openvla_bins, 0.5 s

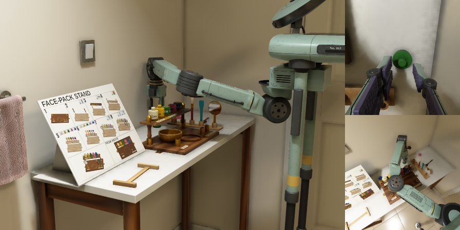R -77 0 2121, 0 98 22, -88 -10 46, 34. Base. Camera 1324, 0 -98 -22

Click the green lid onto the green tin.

128 153 133 128 128 130 72 128 128 128
